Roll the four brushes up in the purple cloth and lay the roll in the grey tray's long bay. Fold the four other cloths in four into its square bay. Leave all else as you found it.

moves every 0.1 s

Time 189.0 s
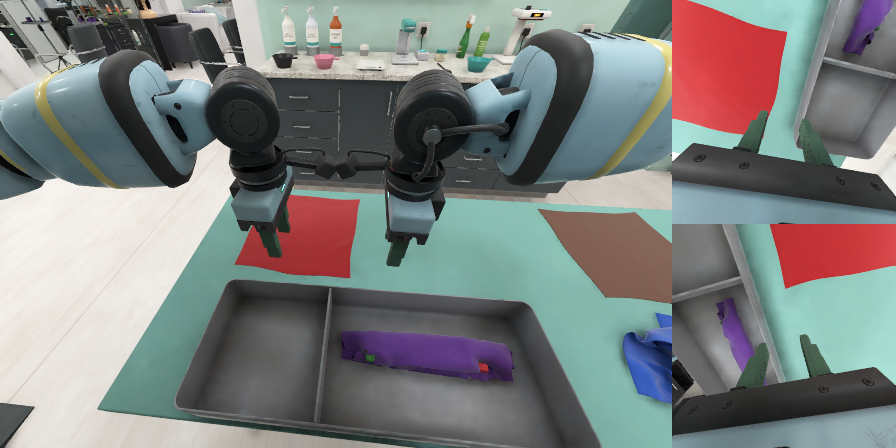C546 R524582313500600500510500600040e597519288 L474583318501600499490499400040e403532289 E500546

R488511532 L474511535e490507496
R488512532501500500497e489506506 L475513535501500500496e494508498
R488514532e479512511 L477514535
R488516532500500500496e477516512 L479515535501500500497
R488519532e475514511 L480518535
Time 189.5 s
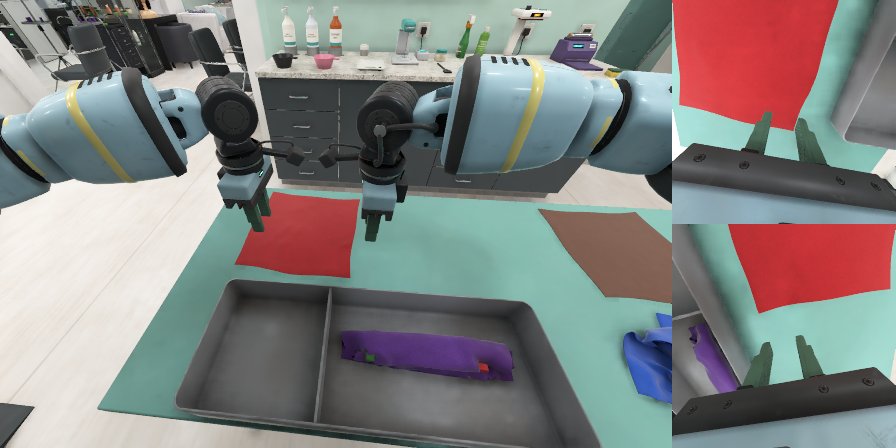C546 R517590330500600499510501600033e585525294 L461590337500600500490500400034e400536288 E500546

R489521532501500500500e477515509 L481521535500500500497
R489523531 L483524534
R490524530501500500495 L484524533
R492524526 L486524529
R493521522 L490521525501499500497
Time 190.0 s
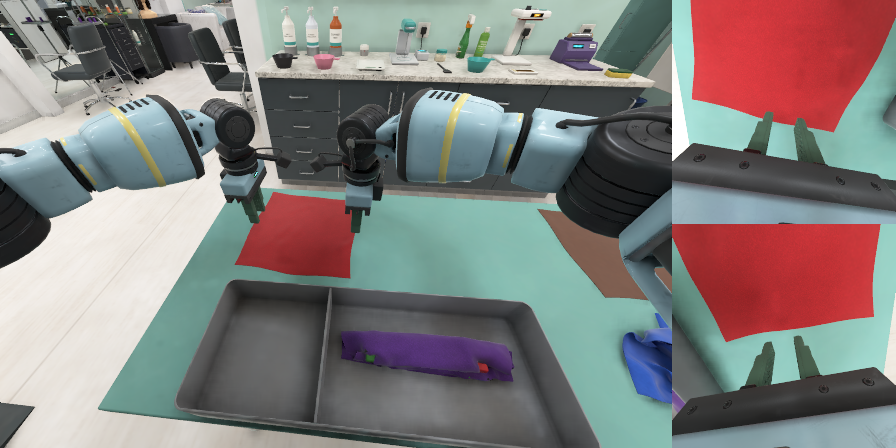C546 R512603345500600499510501600028e572535298 L452603353500600499490499400028e406543291 E500546

R495516517 L493516519
R497511512 L496511513
R498506506 L498505507
hold
L500500500
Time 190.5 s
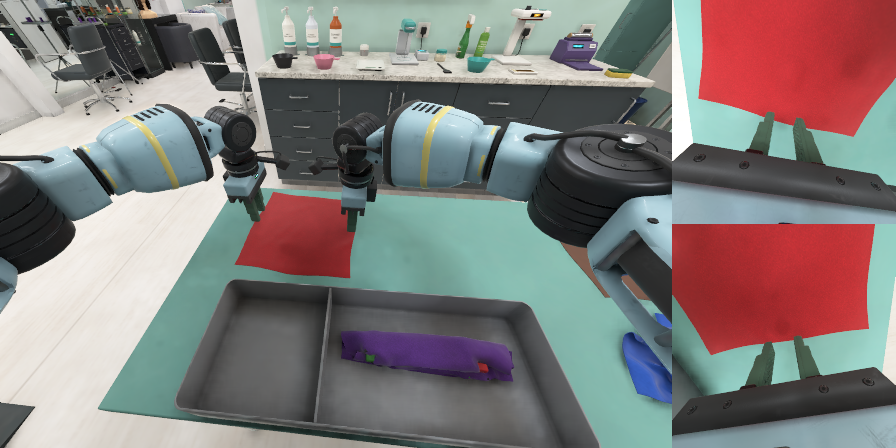C546 R511607350500600500510500600028e567539299 L450607358500600500491500400028e410546293 E500546

hold
hold
R500502500 L499503500
R500505500 L498506500
R499509500 L498509499
R498510500 L497510499
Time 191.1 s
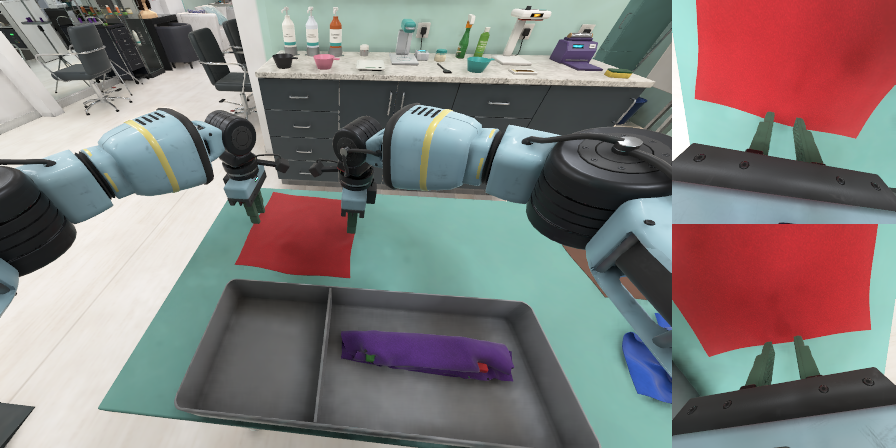C546 R510609350500600500510500600028e566540299 L449610358500600500491500400028e409548292 E500546

R498510500 L497509500
R499509500500499500500 L498508500
R499507500 L499507499
R500504500 L499505499
R500502500 L499502500
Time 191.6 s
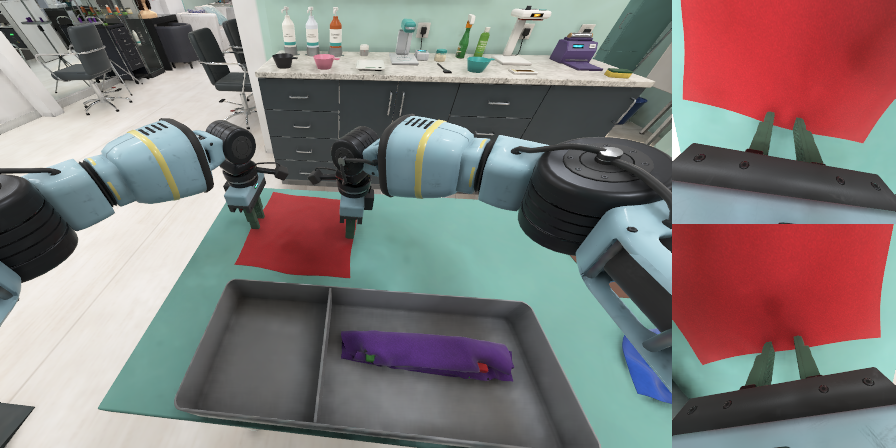C546 R510613350500600500509500600028e565543299 L448614358500600500491500400028e408550292 E500546

hold
hold
hold
L500501500
R500502500 L500502500
R500503500 L500503500
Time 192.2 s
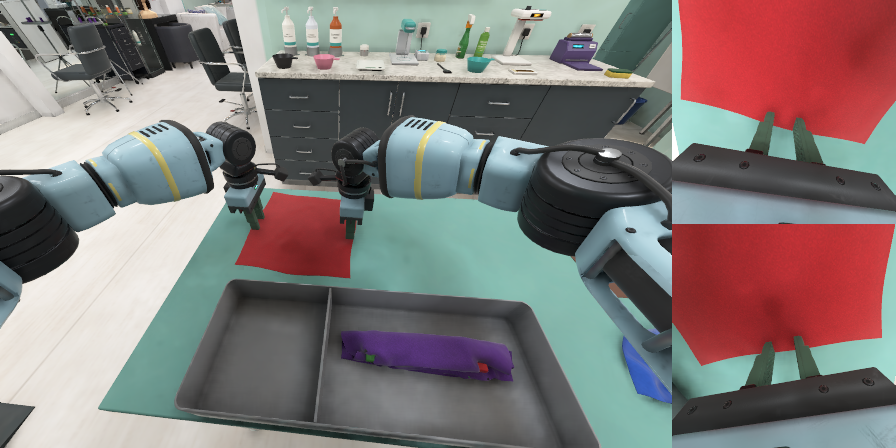C546 R510614350500600500509500600028e565543299 L448614358500600500491500400028e408550292 E500546

R500504500 L500503500
R500503500 L500503500
R500503500 L500504500
R500504500500500500495 L500504500500501500496
hold
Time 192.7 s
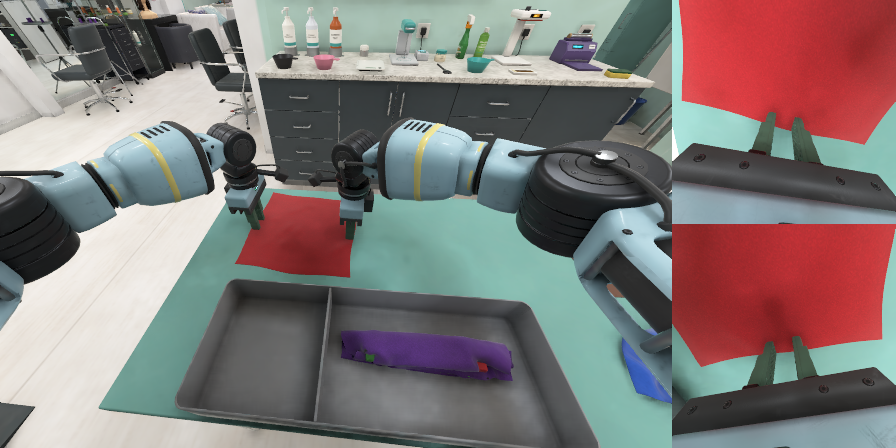C546 R510615350500600500509500600023e565543299 L448615358500600500490500400024e408550292 E500546

L500504500500500500500
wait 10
R500503500
hold
hold
hold
R500504501
hold
hold
hold
hold
R500503500
hold
L500505500
R500504501
L500504500
hold
hold
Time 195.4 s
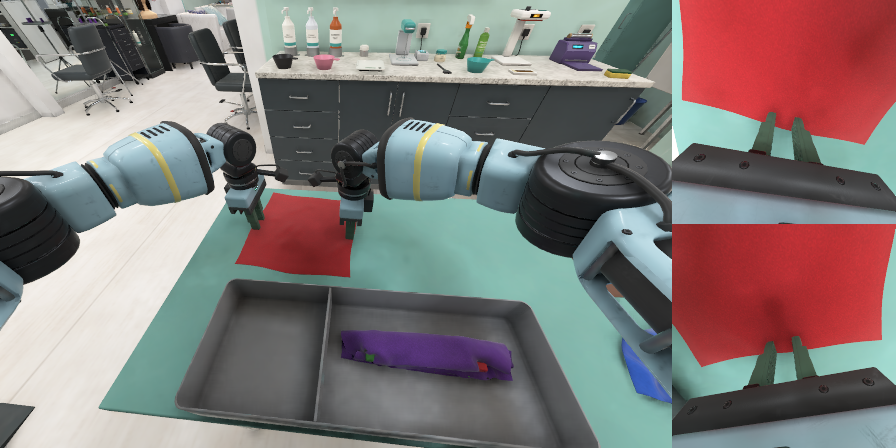C546 R510614350500600500509500600023e565544299 L448615358500600500490500400024e408550292 E500546

hold
R500503500
hold
R500504501
hold
hold
hold
hold
L500505500
R500503500
L500504500
R500504501
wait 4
L500505500
hold
L500504500
hold
hold
R500503500500500500496 L500505500500500500495
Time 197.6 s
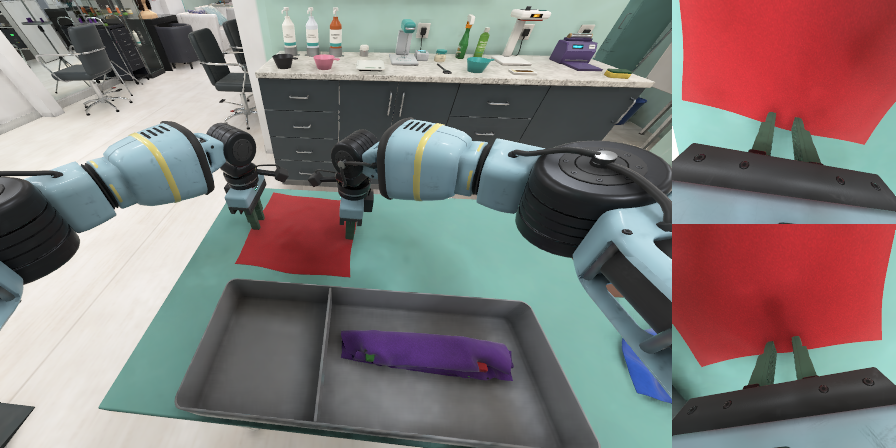C546 R510614350500600500509500600023e565544299 L448615358500600500490500400024e408551292 E500546

hold
R500503501500500500497 L500504500
R500504501500500500490
R501504501500501500497 L500504501500500500496
hold
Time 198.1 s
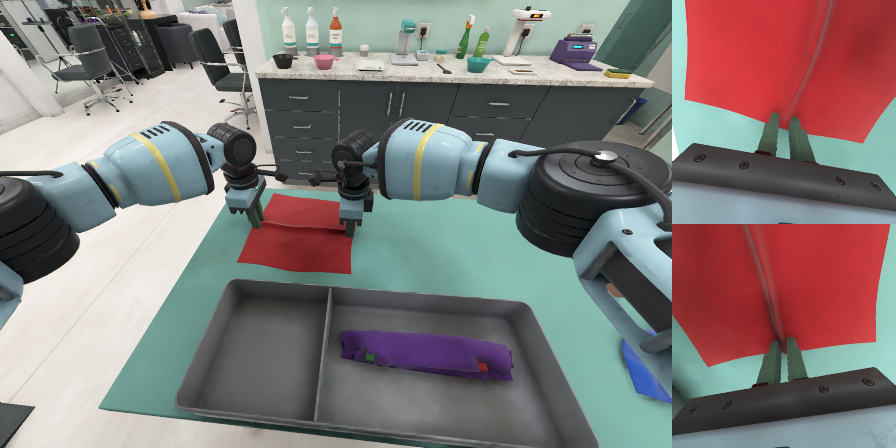C546 R510614350500600500509500600014e565544299 L448615358500600500490500400015e408551292 E500546

L500504500500500500497
hold
R500504500500500500495 L500505500500500500496
hold
R501504501500500500497 L499504501500500500497
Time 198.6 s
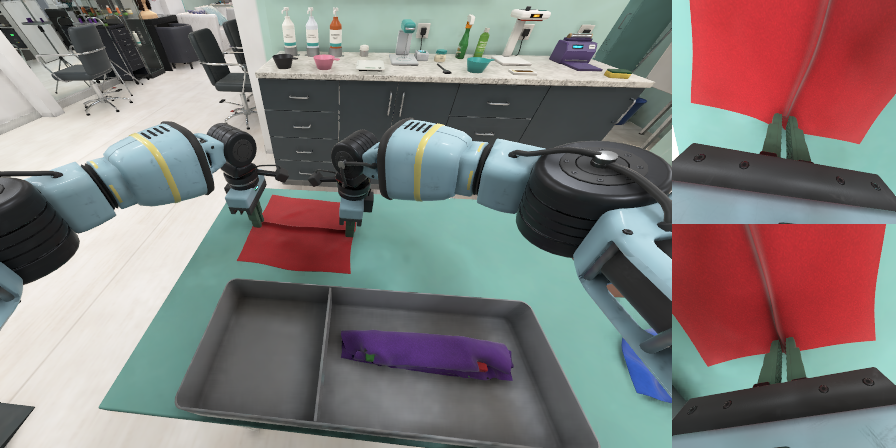C546 R510614350500600500509500600003e565544299 L448615358500600501490501400002e408551292 E500546

hold
R501504501500500499497 L499504501499500500497
hold
L499505500
R501503501499500500504 L499505500500500500504
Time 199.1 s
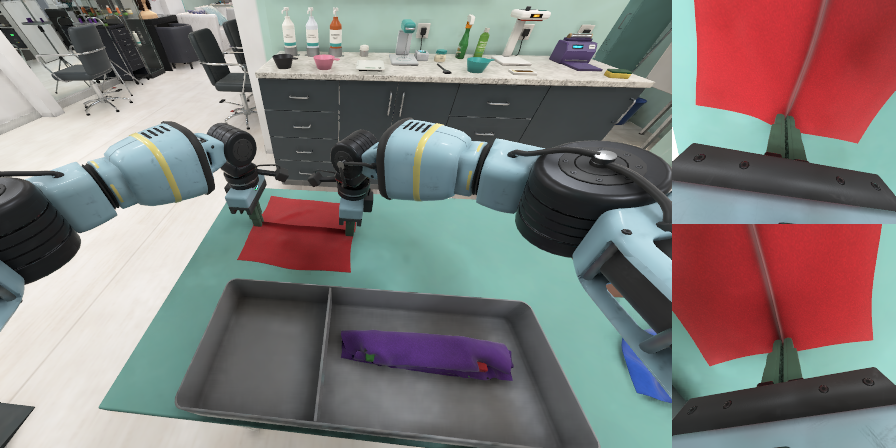C546 R510614350500600500509500600002e565543299 L448615358500600500490500400001e409551292 E500546

hold
R501504501500500500500
L499504500
hold
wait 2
R501497501 L499498500
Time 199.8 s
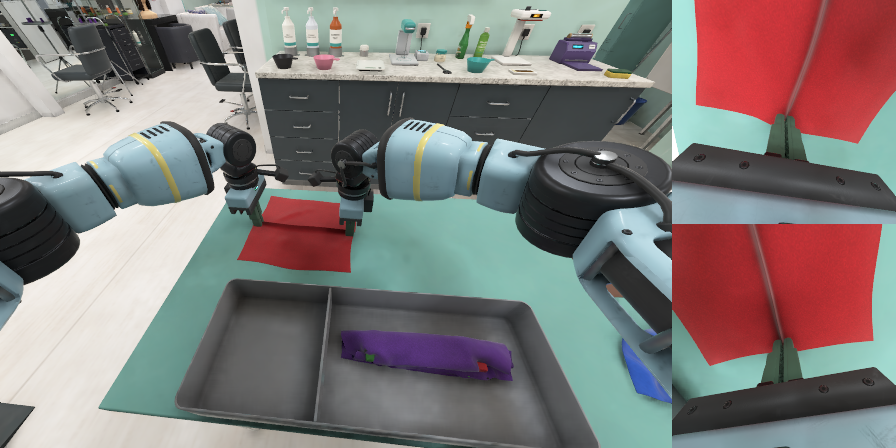C546 R510614350500600500509500600002e565544299 L448615358500600500490500400002e408551292 E500546

R501490501 L499490500
R501480500 L499480501
R501473499 L500473500
R501470500 L500471499501500501500
R501472500 L500472500
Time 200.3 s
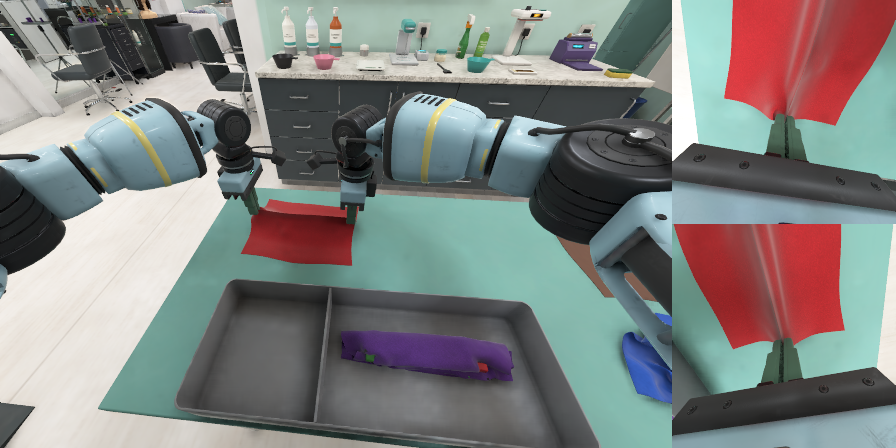C546 R510602350500600500509500600002e566538299 L448603358500600501490501400002e407546292 E500546

R501472501501500499500 L500472501501500500500
R501472502502500499500 L501472502502500500500
R502471502503500500500 L501472502503500500500e499482499
R502472502504500500500 L501472502503500500500e499484499
R502475502503500499500 L501474502503500500500e499486498
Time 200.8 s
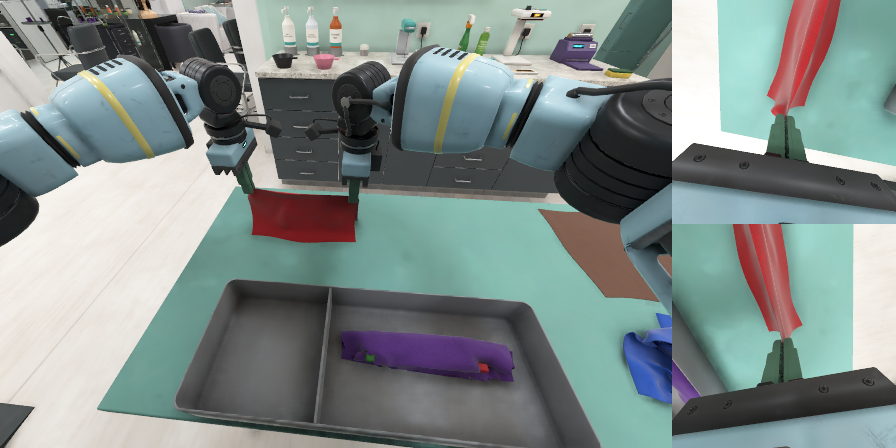C546 R511587350500600505509495599002e568529298 L449587358500600505490505401002e407537291 E500546

R502479502503500499500 L501479502503500500500e499489498
R502482503 L501482503503500500500e499491498
R502491501502500500500 L501491501
R501494501 L500494501501500500500
hold
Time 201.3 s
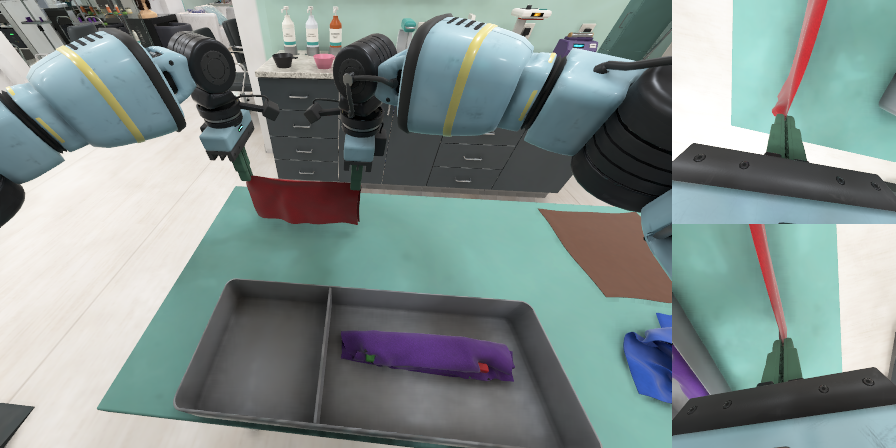C546 R511580351500600509509491599002e569525296 L450580359501600509490509401002e407534291 E500546

hold
hold
hold
L500500500
hold
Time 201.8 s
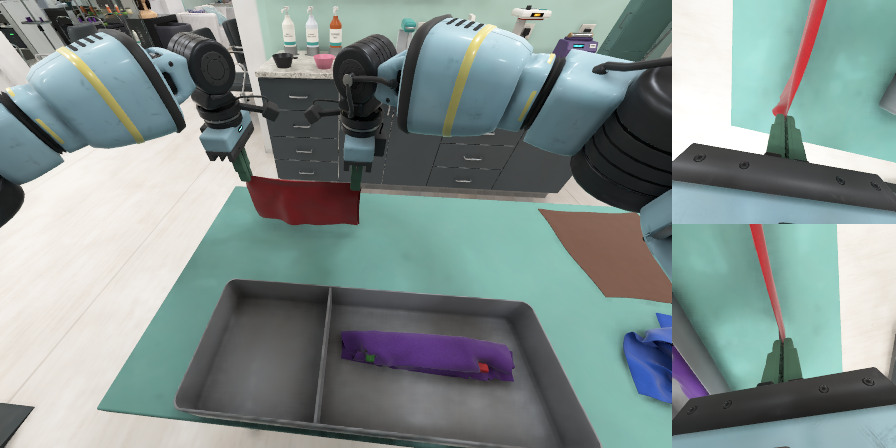C546 R511580351500600509509491599002e569525297 L450580359501600509490509401002e406534291 E500546

hold
hold
hold
hold
hold
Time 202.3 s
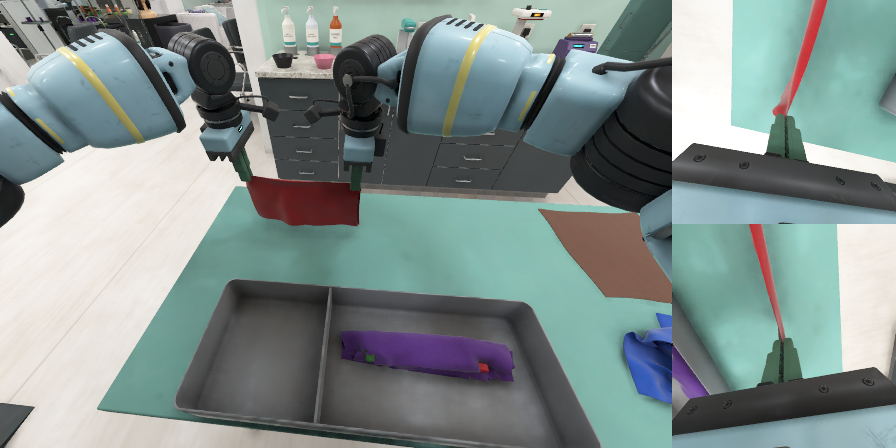C546 R511580351500600509509491599002e569525296 L450580359501600509490509401002e406534291 E500546

hold
hold
hold
hold
hold
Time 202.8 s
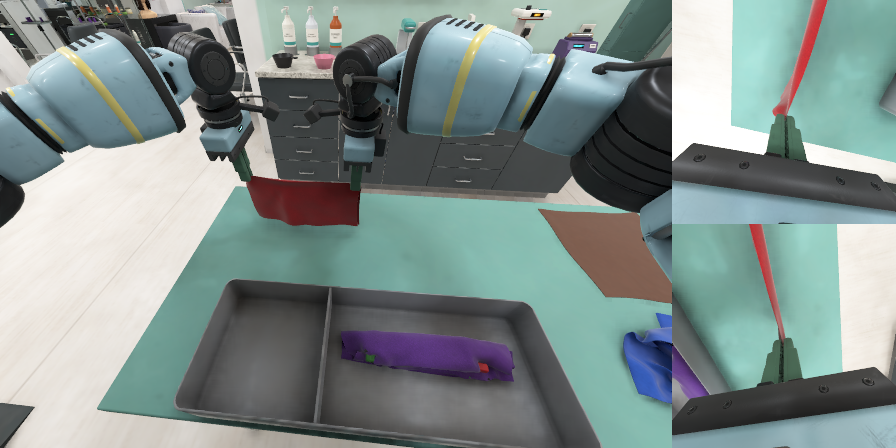C546 R511580351500600509509491599002e569525296 L450580359501600509490509401002e407534291 E500546

hold
hold
R501504499500501499500 L501504499
R501509498 L501509497
R501514496 L501514493
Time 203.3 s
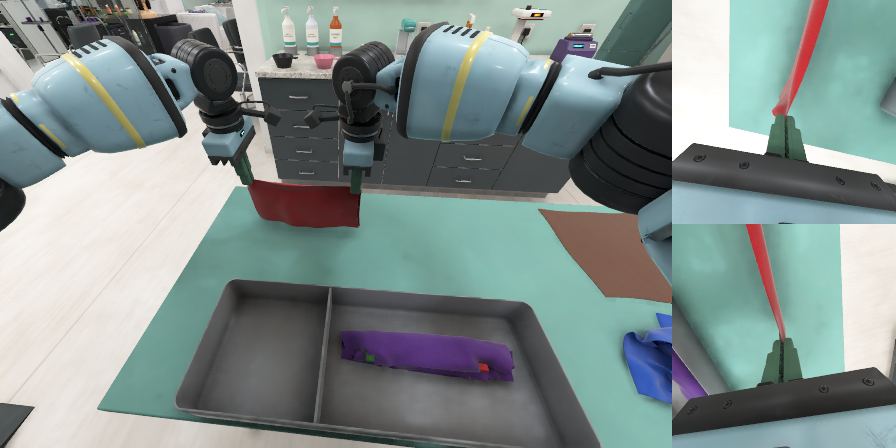C546 R511583351501600509510491599002e569526297 L450583358500600509490509401002e406535291 E500546

R501515493500501500500 L501515489
R500514488 L500513486
R499512484 L498511484
R498511483 L498511484
R498511483 L498512484
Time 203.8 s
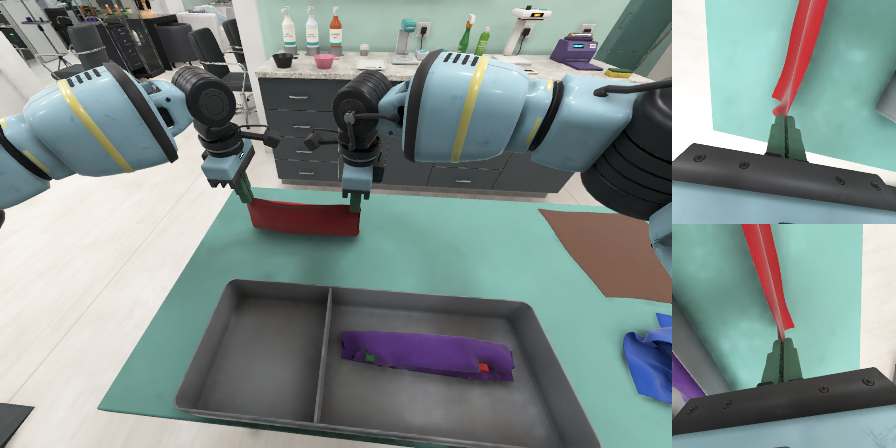C546 R511589343501600509511491599002e574528297 L450590351500600509490509401002e399538288 E500546

R499512484 L498513484
R499513485e506500499 L498513484
R499513485 L498513485
R498513485 L498513485
R498514485 L498514485
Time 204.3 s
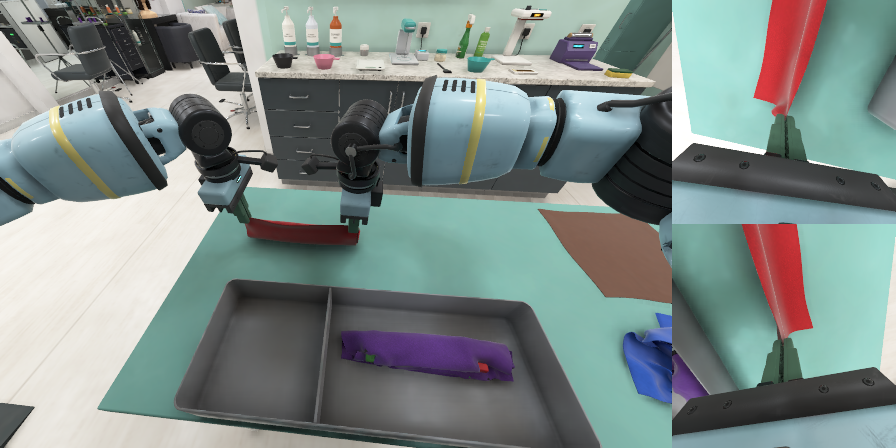C546 R510597335501600509511491599002e577529297 L449597342501600509490509401002e393542284 E500546

R499514486 L498514485e492503495
R499514485 L498514485e491502494
R499513485 L498513485
R499514485 L498514485
R499513485 L498513485
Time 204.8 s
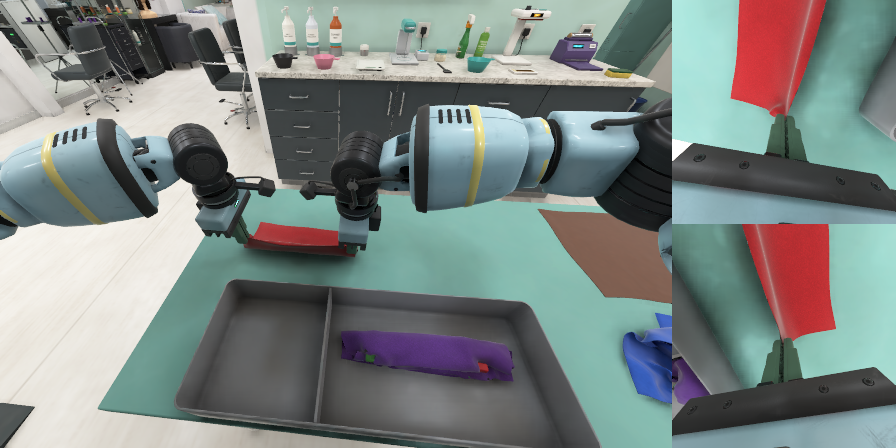C546 R510604327501600509511491599002e579531297 L448604334501600509490509401002e388544281 E500546

R499514485 L498514485
R498513485 L498513486
R498513487 L498512487
R499511489 L498511489
R500509491 L499509492
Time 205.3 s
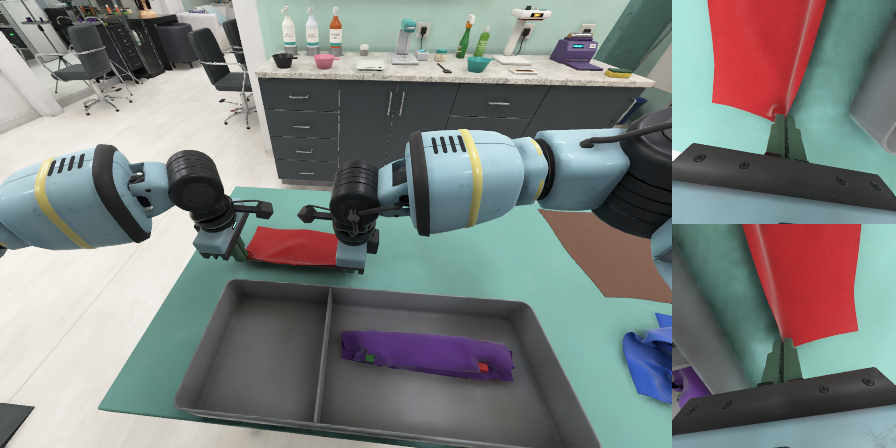C546 R509611320501600509511491599002e579534297 L447611327501600509490509401002e385548278 E500546

R500506494 L499506494
L499503497
hold
hold
R500500500499500500513 L500500500499500500513
hold
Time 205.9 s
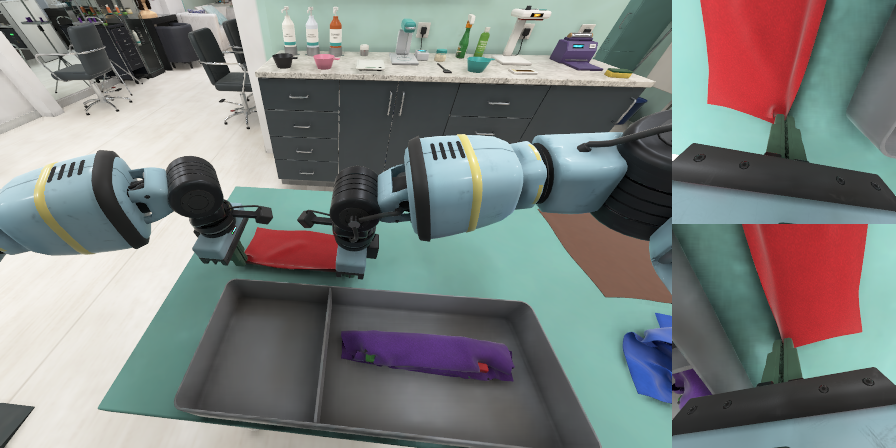C546 R509612319501600508511492599005e579535297 L447612326501600509490509401005e384549278 E500546

L500500500500500500500
hold
R500500500501500500511 L500500500500500500511
R500499500 L500499500
R500497500500500500504 L500497500500500500504
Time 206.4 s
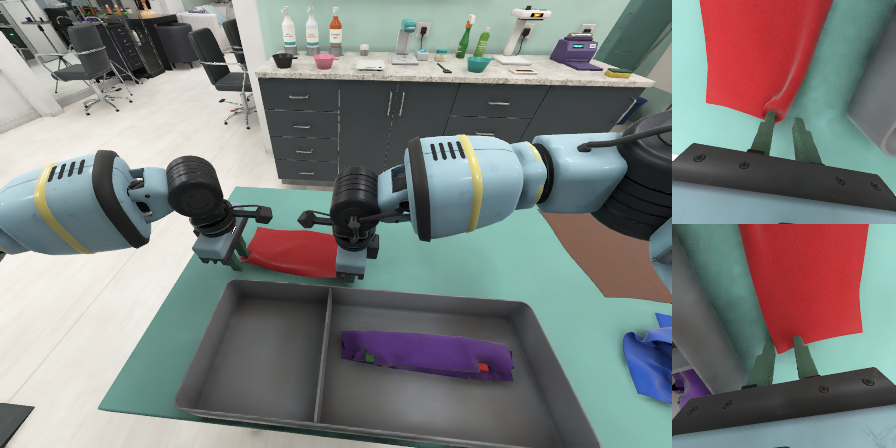C546 R509612319501600509511491599026e579534297 L447612326501600508490508401026e384549278 E500546

R500494499 L500494499
R500491499 L500491498
R500485499 L500486498
R500480499e501486498 L500480500e500496500
R500477500 L500477502e501487501
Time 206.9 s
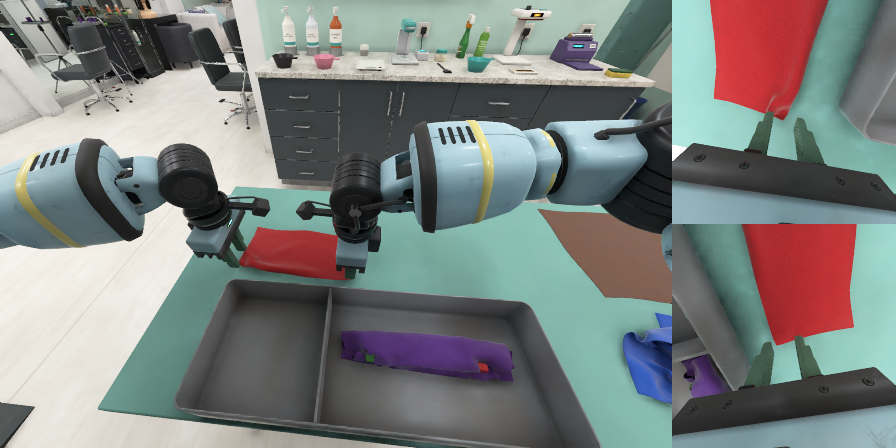C546 R509605319501600508511492599031e580531296 L447606326501600509490509401030e383547277 E500546

R500478502 L500478502
R501482501 L500481501
R500487500 L500486500
R500493500 L500494500
hold
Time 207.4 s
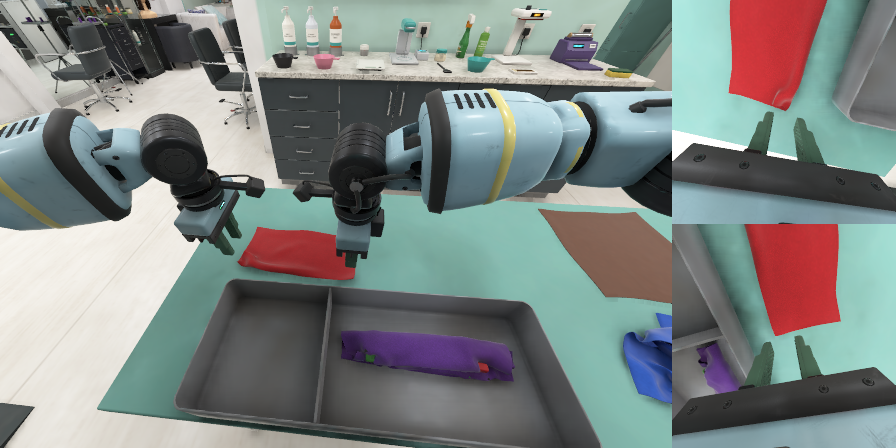C546 R509596319501600508510492599031e581526295 L447597326501600509490509401030e383542277 E500546

hold
hold
R497500498500504501500 L503500505500504500500
R494500495500508502500 L506500511499508499500
R492501492500511502500 L509500516499512498500
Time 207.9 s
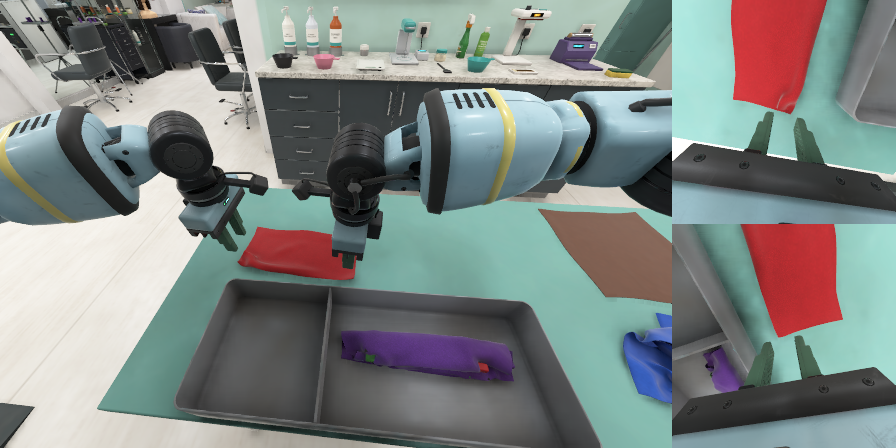C546 R507596318500600508518492598031e580526295 L449597329502600507482508402030e385542279 E500546

R491501491500514503500 L511500520499515497503
R489500491500516504500 L513499521498517497500
R489500492500516504503 L513499520498517498500
R489500493500516503500 L512500518499516498500e517499511
R489500495500516503500 L512500517499516498500
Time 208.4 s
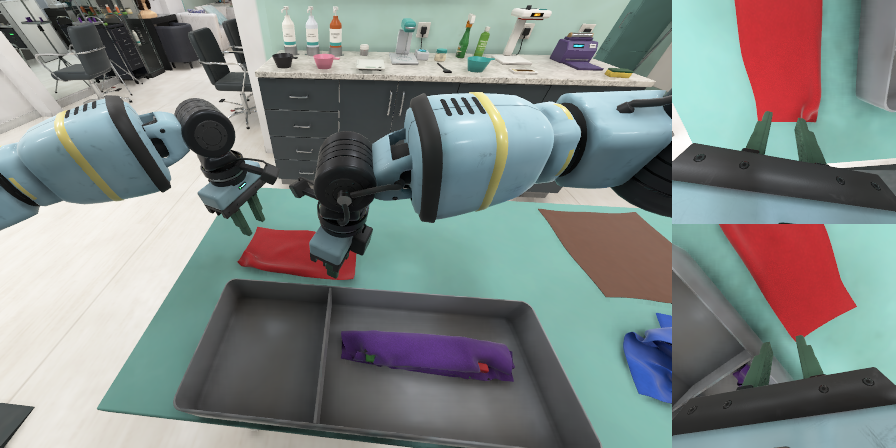C546 R502597313497600509547493588034e577526296 L455597340508600502454506412033e394543285 E500546

R489500496500516503500e493495500 L512500516498516498500
R489500496500516503500 L512500513498516498500
R489500497500516503500 L512500511499517499500
R489500498500516503500 L512500508498517499500
R490501499500516502500 L512500505498516499500
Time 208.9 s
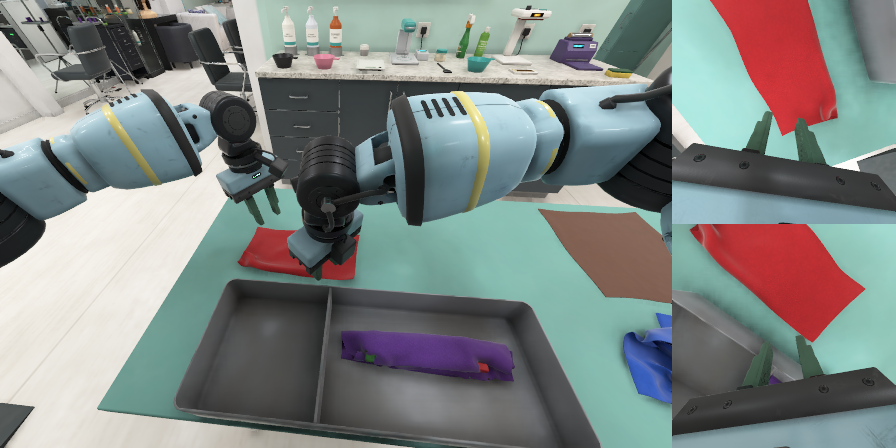C546 R496597312495599511571496570034e573524296 L462597346511599495429504430033e404544290 E500546

R490501500500516502500 L512500503499516500500
R489501501500516502500 L512501502499517500500
R489502501500516502500 L512503501498517500500
R490504503500516501500 L511504500498516500500e516499505
R490506504500516501500 L512505500499516500500e516499505
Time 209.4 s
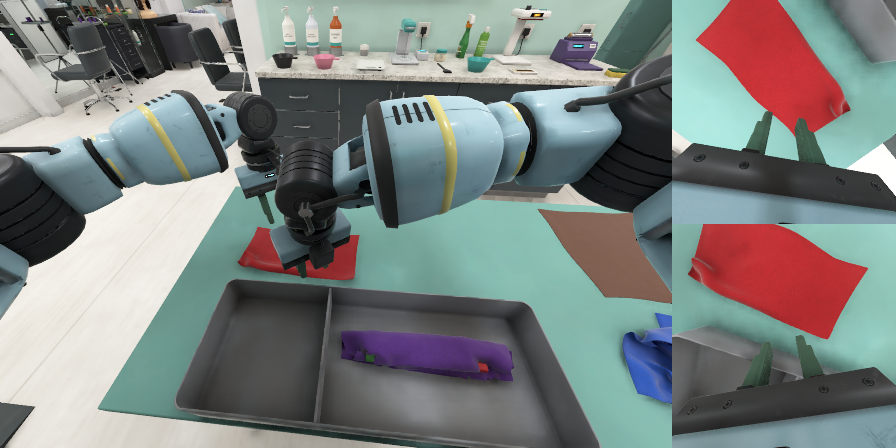C546 R490598313496599512589498545034e567525297 L468599347508599488411502455033e413545294 E500546

R490507505501517501500 L512507500499516500500e515501504
R490509506501517501500 L512509499498516500500
R489508508501516501500 L512508500498517500500
R489509509501516501500 L511509500498517500500
R490511510500516501500 L512511500498516500500
